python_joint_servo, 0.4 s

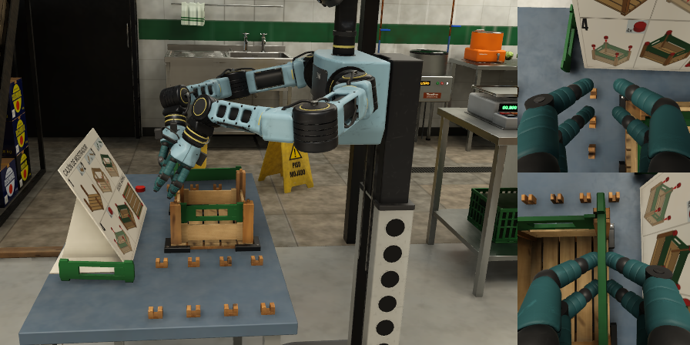R joints 77 14 -81 73 -88 67 -125, 524 78 180, 0 50 -87, 100 -1 -1, 1, tips 19 -10 128, 19 7 128, -19 8 128, -19 -9 129. L joints 79 63 -85 115 -121 71 -33, 543 250 200, 50 1 -86, 1 -100 0, 21, tips 19 18 131, 19 -19 131, -19 -19 131, -19 18 131. Torso joints 761. Base. Camera 460 1591 665, -11 -95 -30, -99 10 2
right.servo_j([1.336, 0.246, -1.411, 1.280, -1.528, 1.165, -2.175])
right.gripper.move(0.001)
right.move_thumb(0.019, -0.010, 0.128)
right.move_index(0.019, 0.007, 0.128)
right.move_middle(-0.019, 0.008, 0.128)
right.move_ring(-0.019, -0.009, 0.129)
left.servo_j([1.385, 1.099, -1.476, 2.002, -2.117, 1.233, -0.578])
left.gripper.move(0.021)
left.move_thumb(0.019, 0.018, 0.131)
left.move_index(0.019, -0.019, 0.131)
left.move_middle(-0.019, -0.019, 0.131)
left.move_ring(-0.019, 0.018, 0.131)
torso.move(0.761)
base.move(0.000, 0.000, 0.000)

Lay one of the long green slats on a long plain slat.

right.servo_j([1.282, 0.232, -1.433, 1.238, -1.544, 1.120, -2.214])
right.gripper.move(0.000)
right.move_thumb(0.019, 0.014, 0.114)
right.move_index(0.019, -0.029, 0.099)
right.move_middle(-0.019, -0.029, 0.099)
right.move_ring(-0.019, 0.029, 0.098)
left.servo_j([1.384, 1.099, -1.476, 2.001, -2.117, 1.232, -0.579])
left.move_middle(-0.019, -0.018, 0.131)
